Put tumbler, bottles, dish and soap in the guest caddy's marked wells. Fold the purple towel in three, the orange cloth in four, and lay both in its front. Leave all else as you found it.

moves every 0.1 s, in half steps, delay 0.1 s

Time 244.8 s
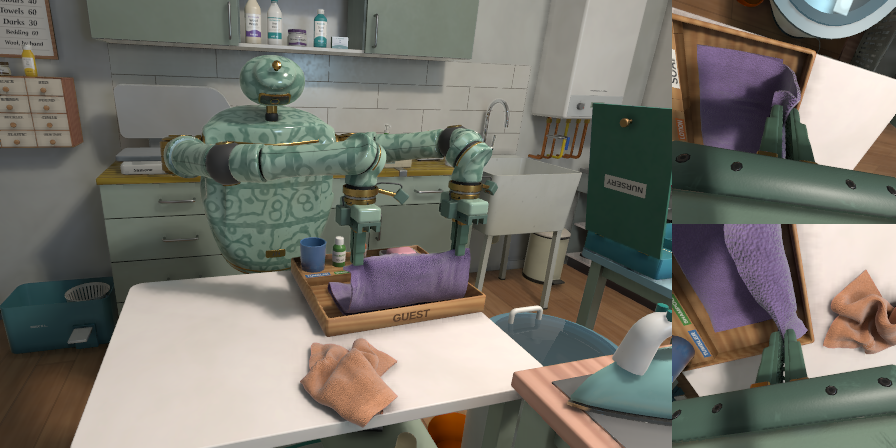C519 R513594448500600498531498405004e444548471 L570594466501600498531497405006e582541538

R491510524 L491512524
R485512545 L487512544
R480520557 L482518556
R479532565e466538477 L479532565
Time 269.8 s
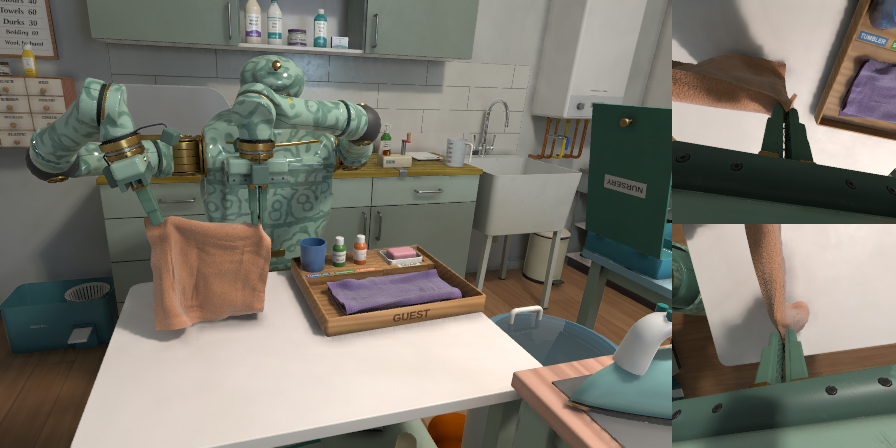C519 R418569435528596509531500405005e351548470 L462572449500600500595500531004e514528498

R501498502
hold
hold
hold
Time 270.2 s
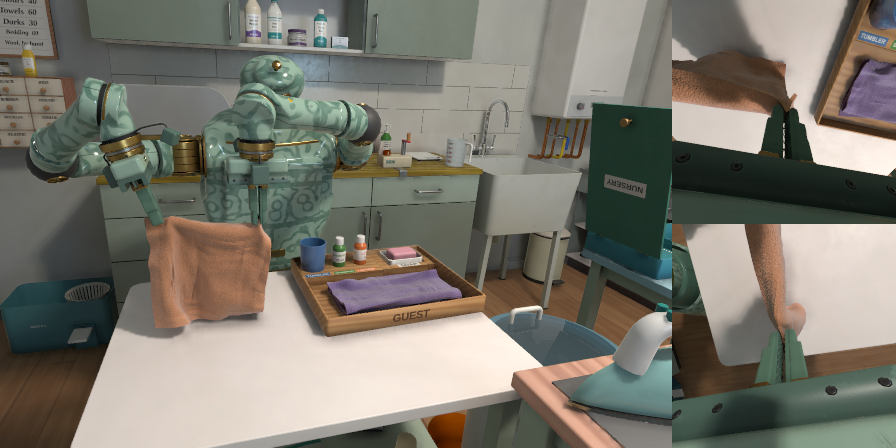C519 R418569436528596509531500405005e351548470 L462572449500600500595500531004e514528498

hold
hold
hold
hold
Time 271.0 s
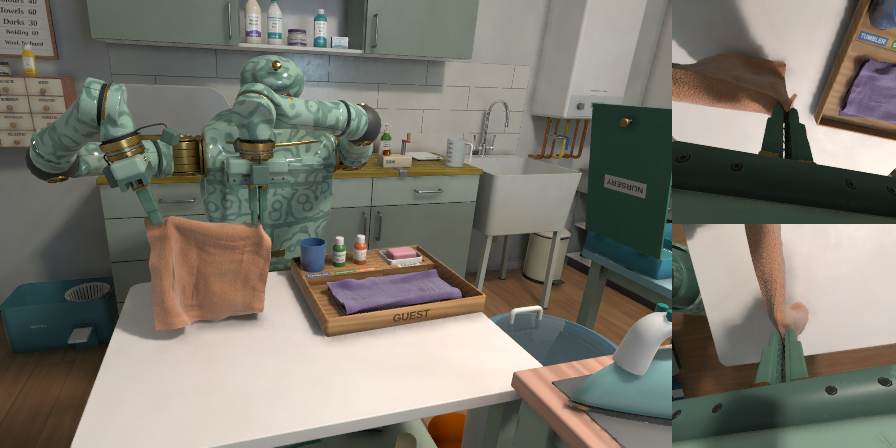C519 R418569436528596509531500405005e351548470 L462572449500600500595500531004e514528498

hold
hold
hold
hold
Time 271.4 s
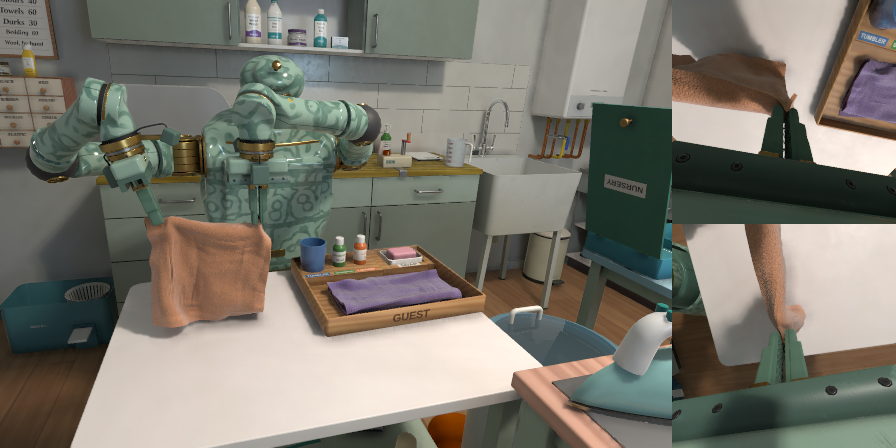C519 R418569436528596509531500405005e351548470 L462572449500600500595500531004e514528498

hold
hold
hold
hold
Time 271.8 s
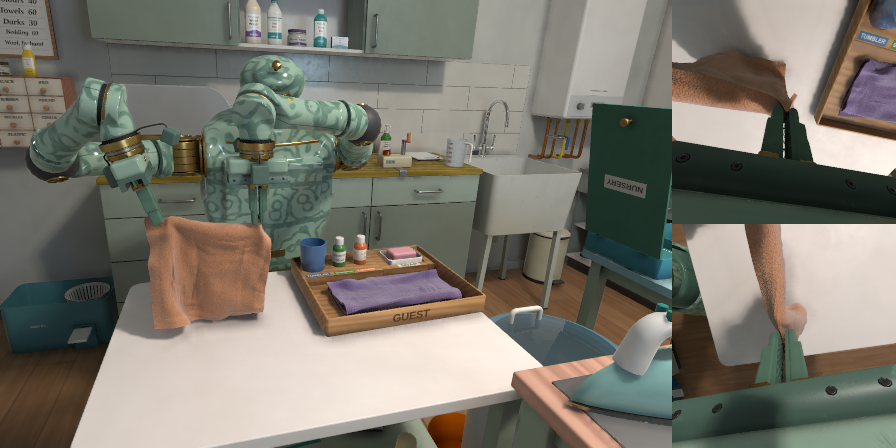C519 R418569436528596509531500405005e351548470 L462572449500600500595500531004e514528498

R501496504 L501488504
R502492506 L502474508
R503486510 L504460511
R505484515 L505452515
R507482527 L508450525
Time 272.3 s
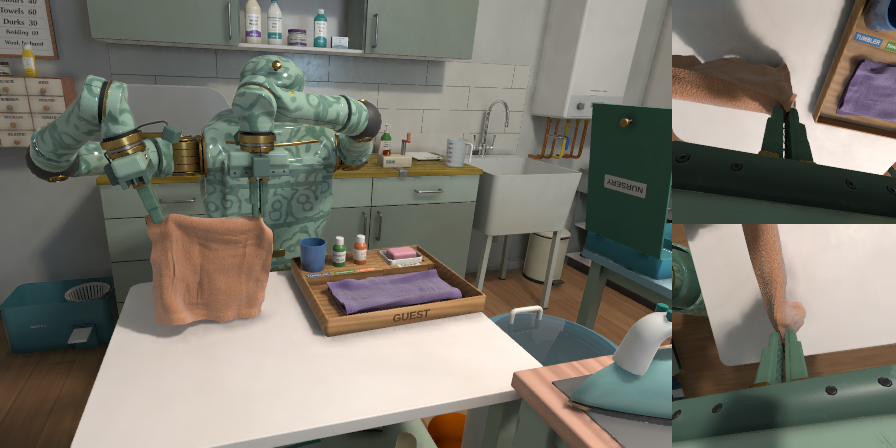C519 R418568436528596509531500405005e351548470 L463568450500600500595500531004e515525499

R510484537 L511454536
R514486544 L514470546
R514492546 L515486548
R512496538 L512494538
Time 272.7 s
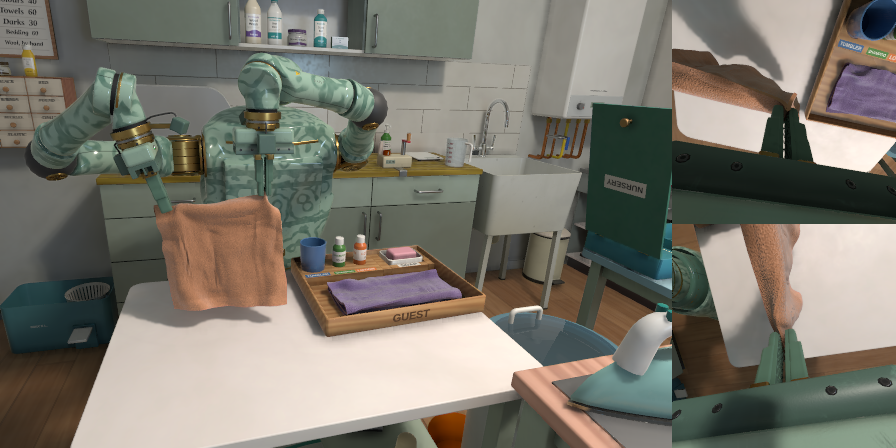C519 R420565443528596509531499405005e351547471 L465559457500600499595500531004e519518503

R507498529 L509496529
R503498516 L505498515
hold
hold
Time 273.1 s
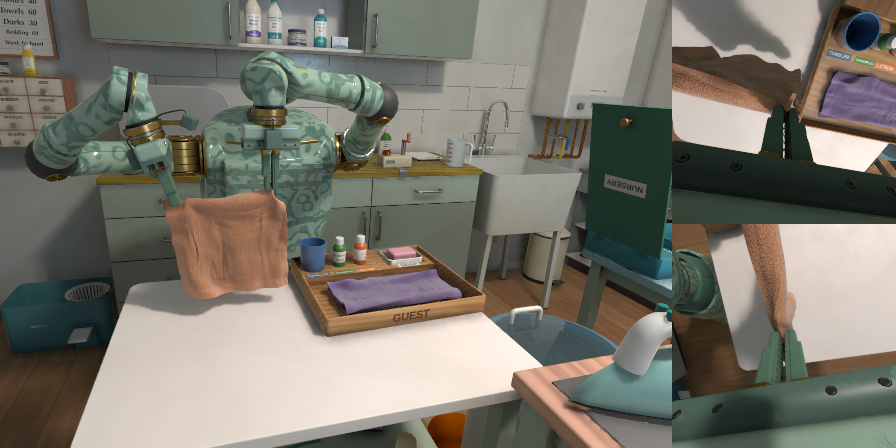C519 R422564449528596509531500405005e350548471 L467558463500600500595500531004e524516505

hold
L501498502500500500500
hold
L501498502
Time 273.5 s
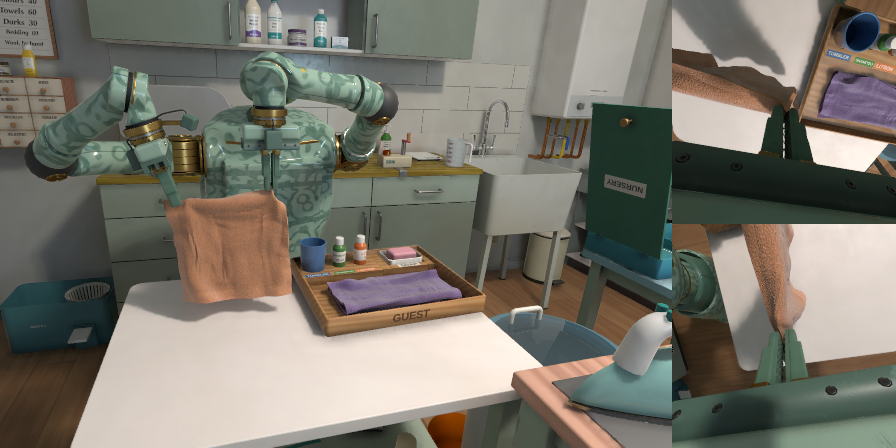C519 R422564449528596509531500405005e350548471 L467558463500600500595500531004e524516505

hold
hold
hold
hold
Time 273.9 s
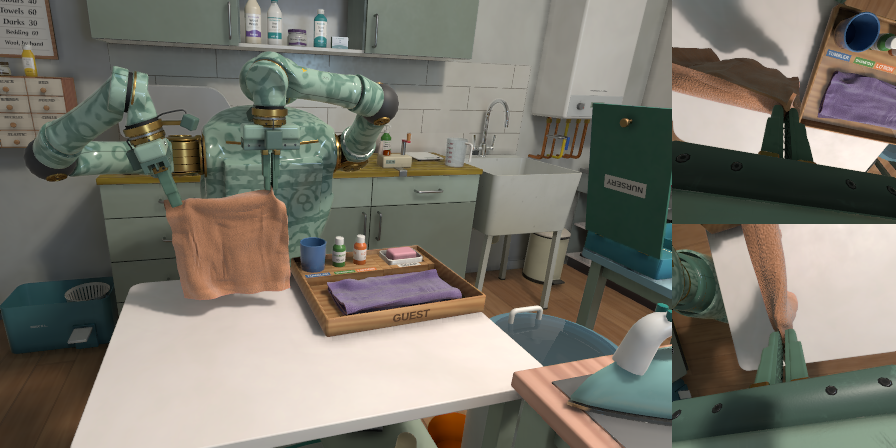C519 R422564449528596509531500405005e350548471 L467558463500600500595500531004e525516505

hold
hold
hold
hold
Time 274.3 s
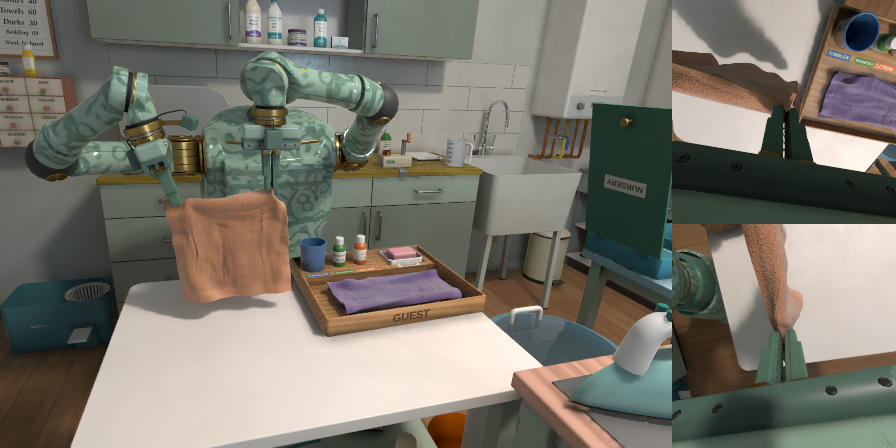C519 R422564449528596509531500405005e350548471 L467558463500600500595500531004e525516505

hold
hold
hold
hold
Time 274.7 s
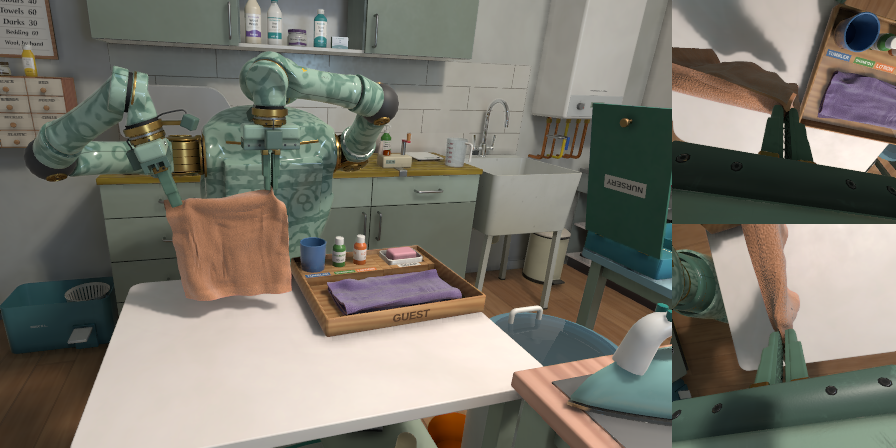C519 R422564449528596509531500405005e350548471 L467558463500600500595500531004e525516505

hold
hold
hold
hold
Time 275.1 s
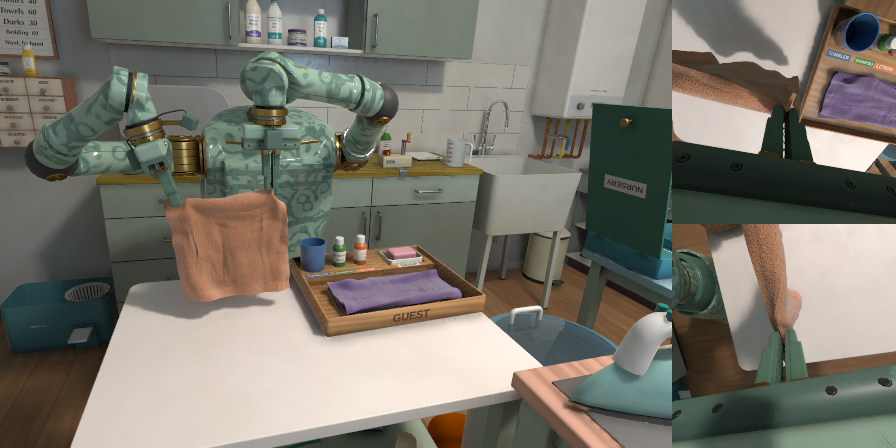C519 R422564449528596509531500405005e350548471 L467558463500600500595500531004e525516505

hold
hold
hold
hold
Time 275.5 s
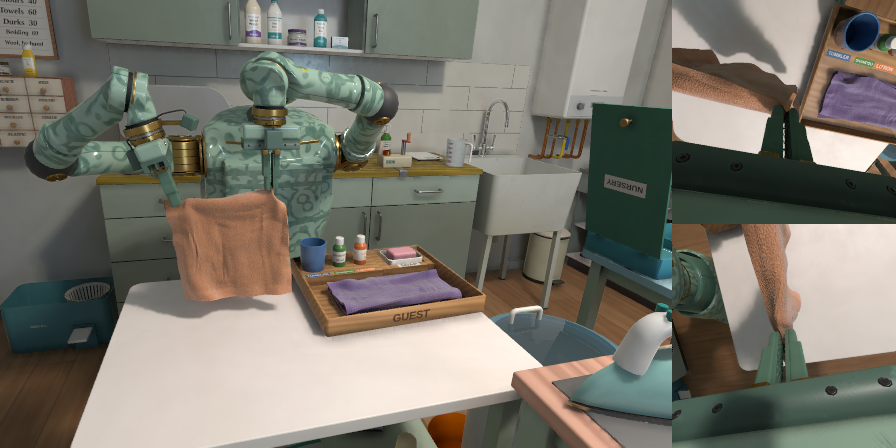C519 R422564449528596509531500405005e350548471 L467558463500600500595500531004e525516505

hold
hold
hold
hold
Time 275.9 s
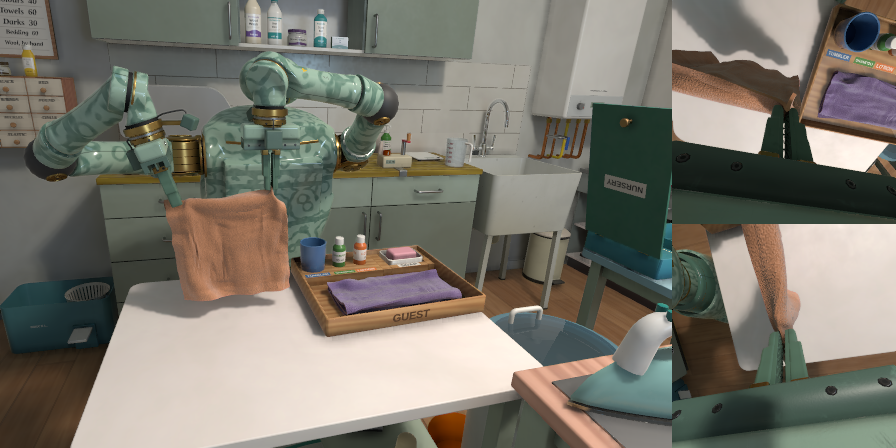C519 R422564449528596509531500405005e350548471 L467558463500600500595500531004e525516505

hold
hold
hold
hold
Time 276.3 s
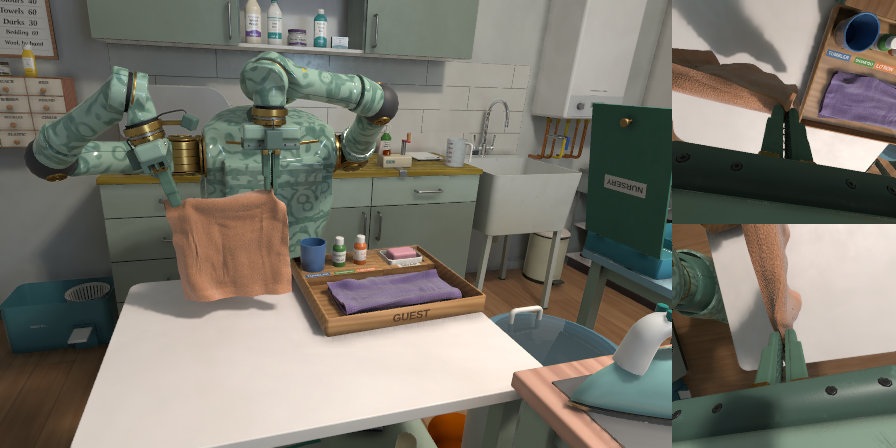C519 R422564449528596509531500405005e350548471 L467558463500600500595500531004e525516505

hold
hold
hold
hold
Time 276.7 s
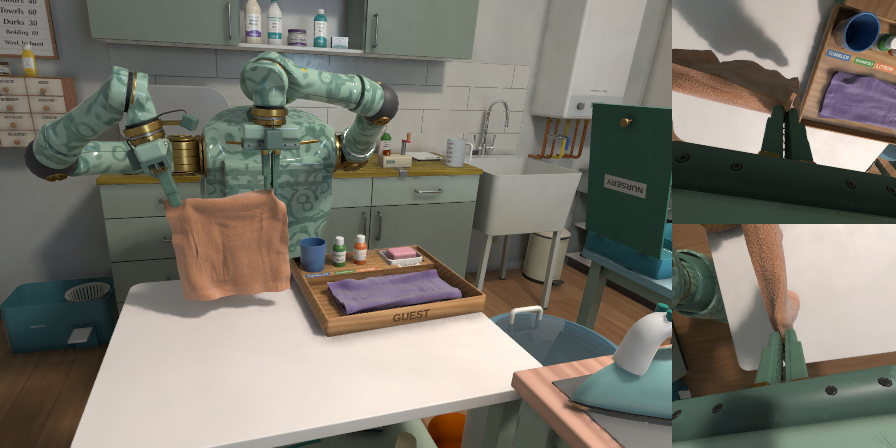C519 R422564449528596509531500405005e350548471 L467558463500600500595500531004e525516505

hold
hold
hold
hold
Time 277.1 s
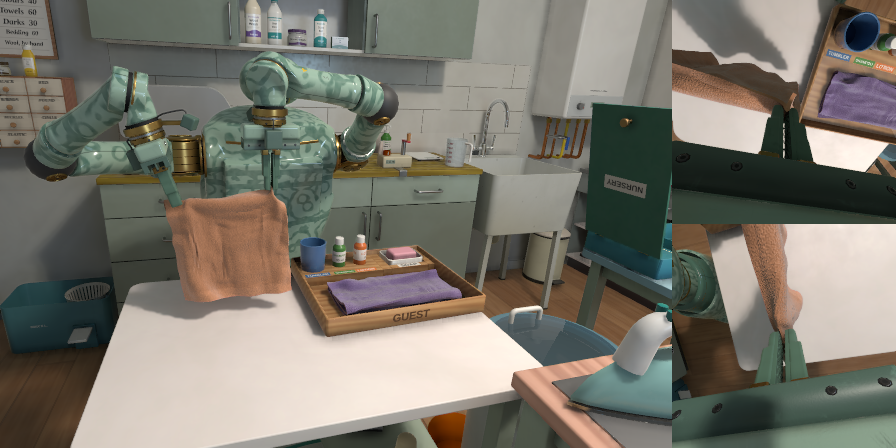C519 R422564449528596509531500405005e350548471 L467558463500600500595500531004e525516505

hold
hold
hold
hold
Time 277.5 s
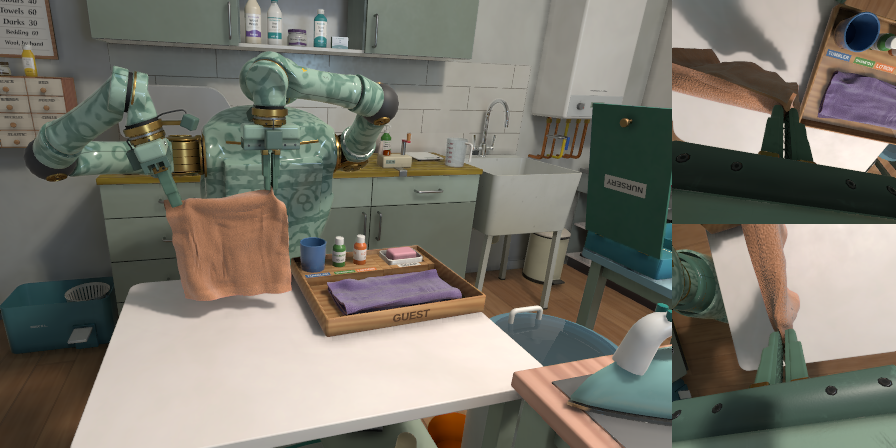C519 R422564449528596509531500405005e350548471 L467558463500600500595500531004e525516505

hold
hold
hold
hold
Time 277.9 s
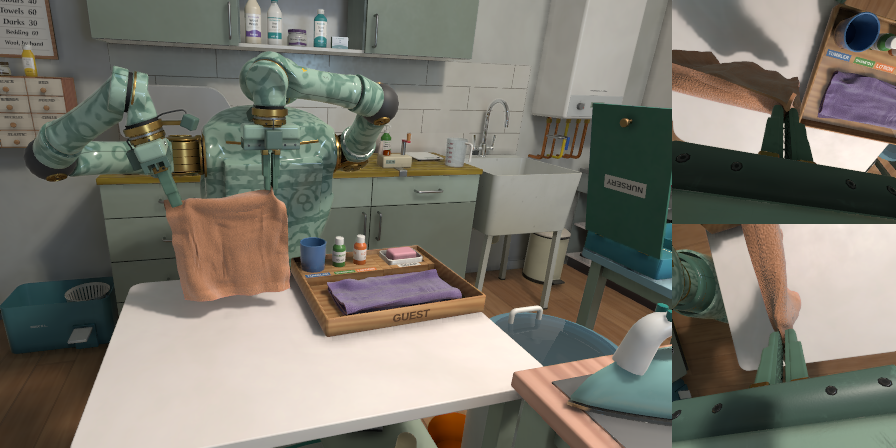C519 R422564449528596509531500405005e350548471 L467558463500600500595500531004e525516505

hold
hold
R500514500 L502514499
R503530495 L503530495
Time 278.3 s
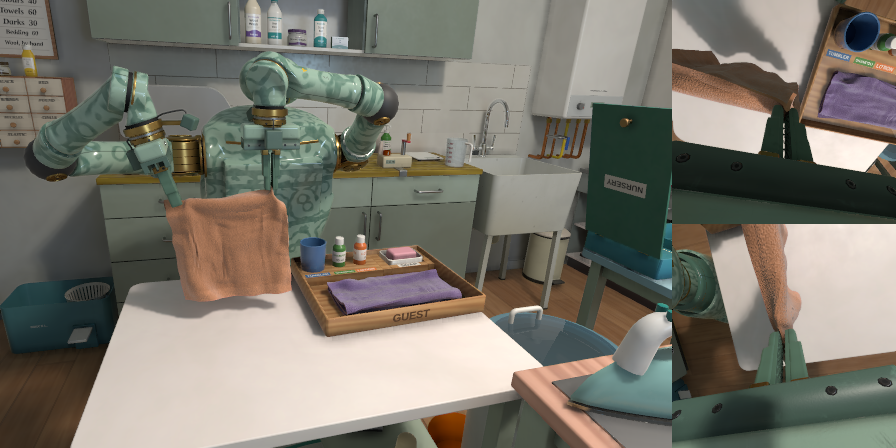C519 R422564449528596509531500405005e350548471 L467558463500600500595500531004e525516505

R513542481 L511542482
R523546466 L523548466
R533546452 L532548450
R536546442e540524473 L536546442
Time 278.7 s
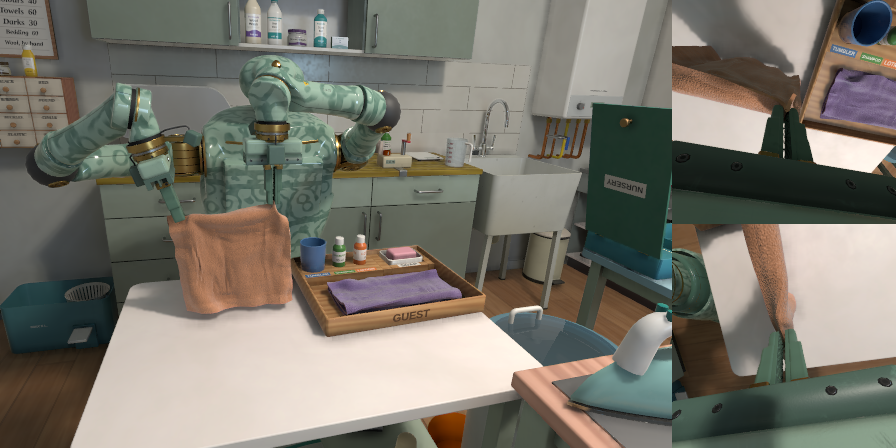C519 R425572445528596509531500405005e352551470 L469566459500600500595500531004e526521502

R531548440 L532548442
R527554439 L528554441
R522556443 L524556442
R520560443 L520558443
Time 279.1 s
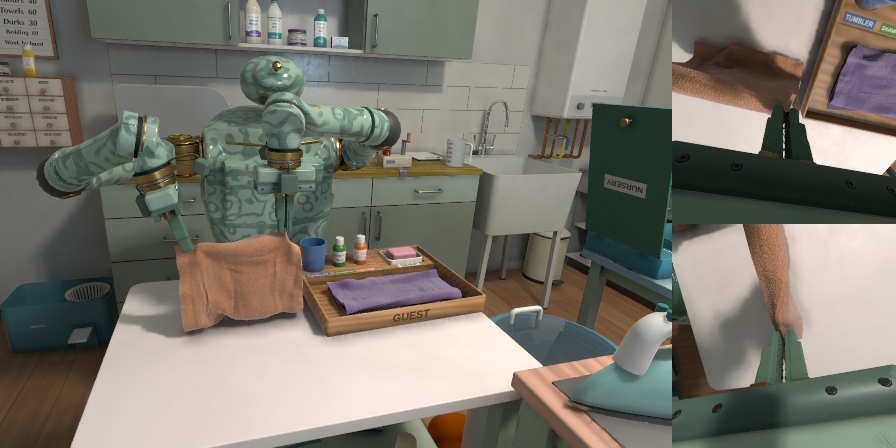C519 R432583433528596510531500405005e360556465 L476577446500600501595500531004e526531498

R519560441 L520560443
R520558443 L520560443
R519556446 L519556446
R516550451 L517548453
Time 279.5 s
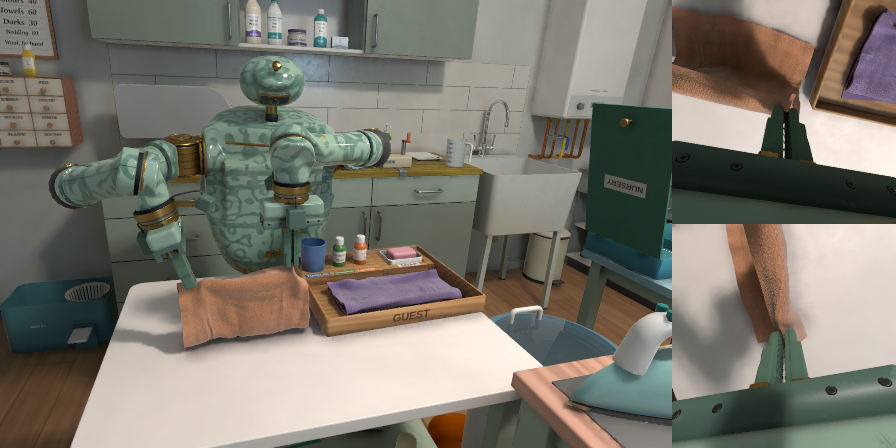C519 R436596420528595510531501405005e368561461 L480590434500600501595500531004e519542494

R511538463 L512538465
R507526477 L509526474
R505512488 L505510488
hold
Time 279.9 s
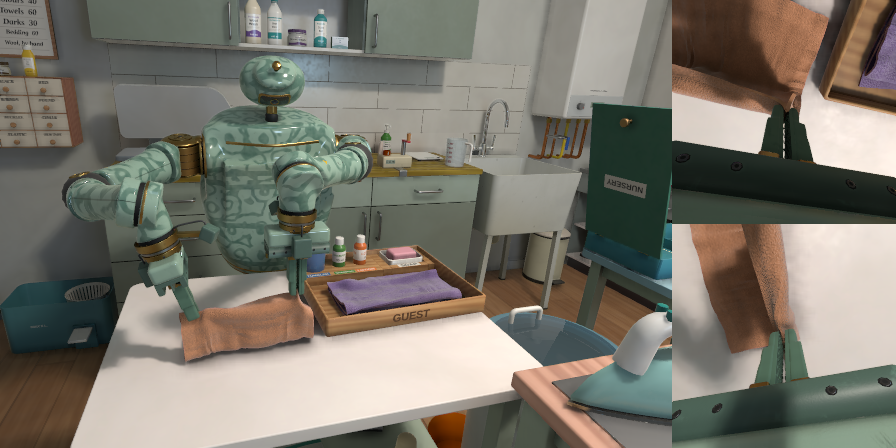C519 R439605412528596509531500405005e374564459 L483599426499600500595500531004e509549493

hold
L500498500
hold
hold
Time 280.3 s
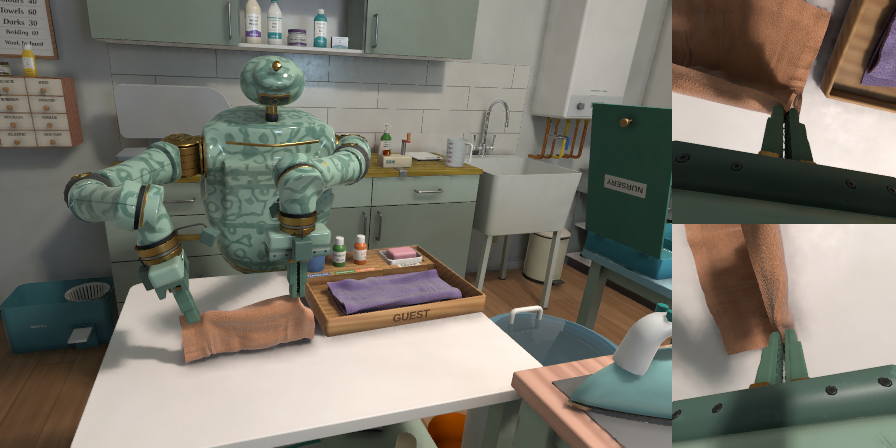C519 R439605411528596509531500405005e375564459 L483599425500600500595500531004e508549493

hold
hold
R495508510 L495510512
R490518520 L490522522
R484532535 L484538536500498500500
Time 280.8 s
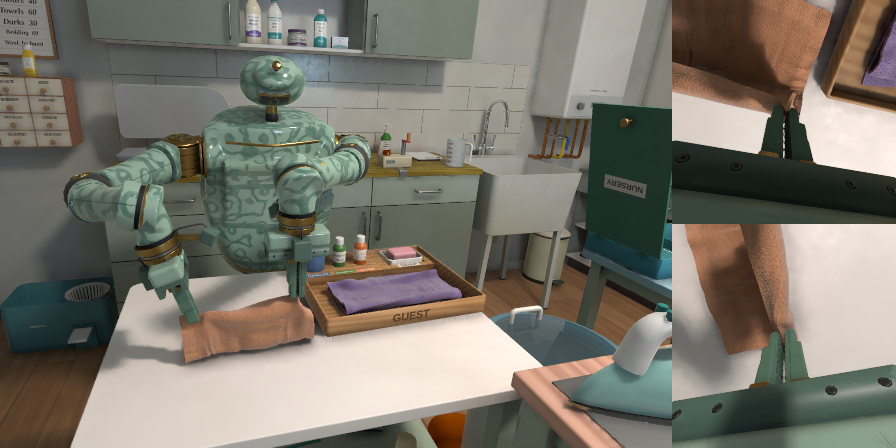C519 R439605412528596509531500405005e374564459 L483599425500600500595500531004e510549493

R479540546500498500500 L478548551
R475540560 L475552567
R474534569502498499500 L473550574
R475528569 L475546573502498499500
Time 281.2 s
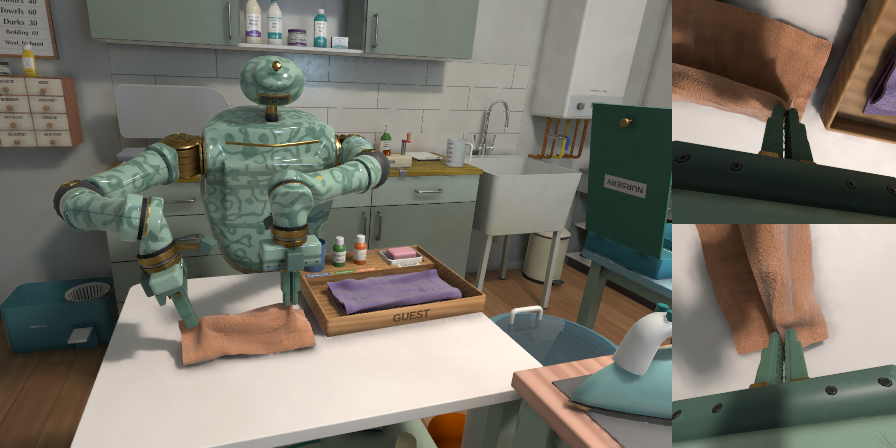C519 R435614421528596508532499405005e365570463 L479609435500600499595500532004e523552493

R481524559 L478542564e528506508
R487520540e475518520 L486536542
R493518523 L493530523
R497512509 L497518509
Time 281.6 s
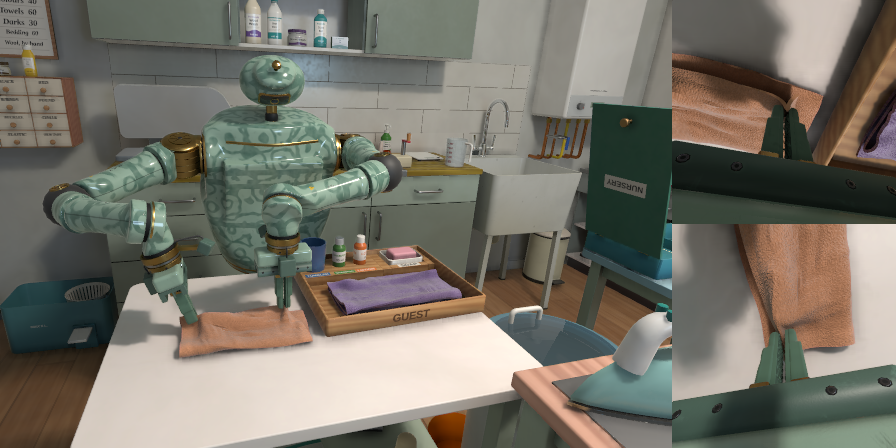C519 R431619433528595509532499405005e356573469 L474618448501600500595499532004e529554495

hold
hold
R501498502
hold
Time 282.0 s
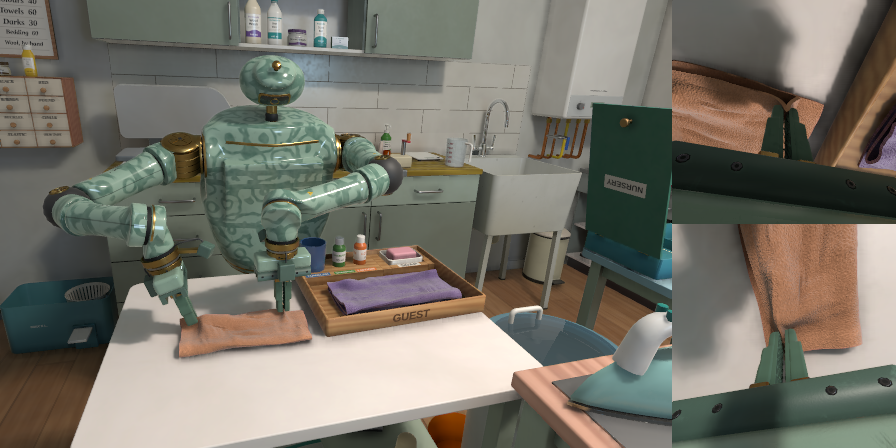C519 R430621434528595509532500405005e356574470 L474621449501600500595499532004e529556495

hold
R498498507500500500515 L501506502
R496498514500500500535 L501512502
R496500514 L501514502
R495496512 L500512500498500501511
R497478509 L507510502
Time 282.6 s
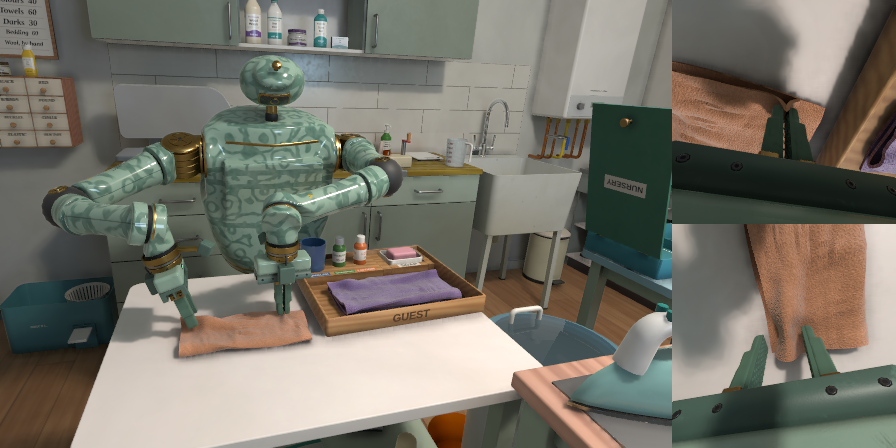C519 R430621436528595509532500405040e354574471 L474623449501600500595499532004e529557495

R497454503 L514504506500500500520
R493426498 L517498507
R482408495500498500509 L517498507500500500515
R456410487 L516500505
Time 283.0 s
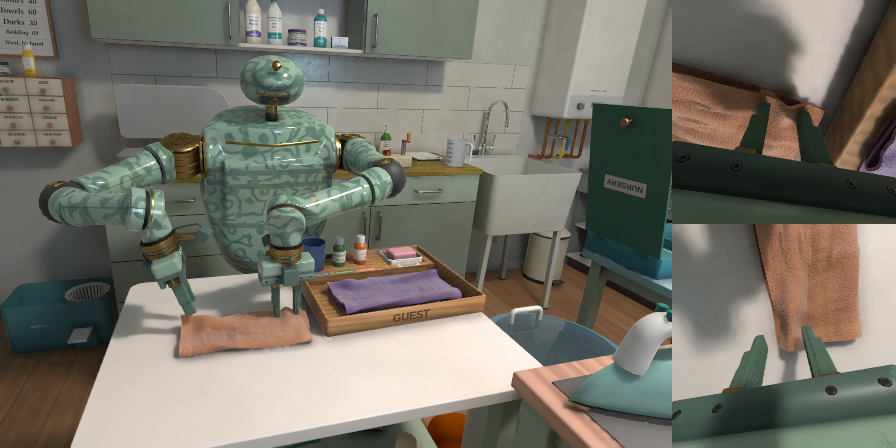C519 R429612437528595509532500405040e353570470 L476624450500600500595500532031e532558495

R430420478500500500507 L514496506
R419434475 L508482504
R419442475500500500504 L503462501
R435458481 L492438496
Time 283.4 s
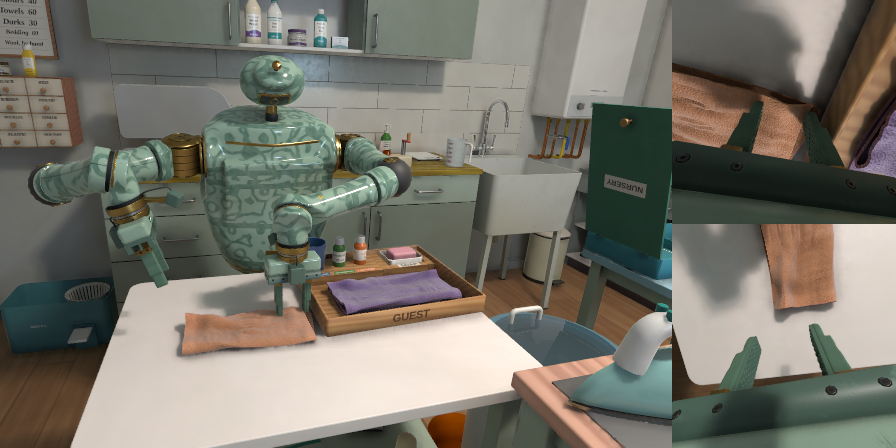C519 R416595433528595509532500405056e348561473 L479623451500600500595500532046e535557496

R454472487 L481426487497500499506
R477486493 L455442470491500497500
L431466455486500494505
L419482448484500495500
